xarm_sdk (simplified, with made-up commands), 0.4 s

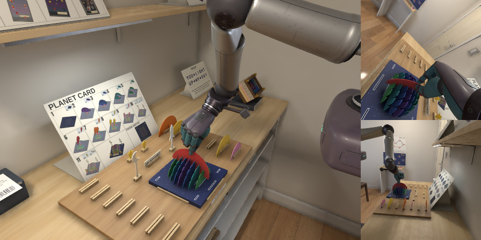R 499 44 138, 21 12 -97, 12 98 14, 0, tips 16 39 124, 17 51 126, 6 44 65, -10 42 58, -22 41 52. Base. Camera 151 656 632, 48 -74 -48, -84 -55 1
arm.set_servo_cartesian([499.3, 44.4, 138.0, 171.5, 11.1, 171.6])
arm.set_gripper_position(0)
arm.move_thumb(15.9, 38.8, 124.1)
arm.move_index(17.5, 51.2, 125.6)
arm.move_middle(6.5, 44.1, 65.1)
arm.move_ring(-9.8, 41.9, 57.7)
arm.move_little(-21.6, 41.0, 52.4)
base.move(0.0, 0.0, 0.0)

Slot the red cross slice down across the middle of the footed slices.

arm.set_servo_cartesian([505.3, 44.6, 132.0, 172.4, 6.9, 171.8])
arm.move_thumb(17.4, 46.5, 121.7)
arm.move_index(18.3, 43.9, 123.0)
arm.move_middle(6.4, 44.1, 65.0)
arm.move_ring(-9.9, 41.4, 57.9)
arm.move_little(-20.8, 40.2, 53.1)
base.move(0.0, -0.1, 0.0)
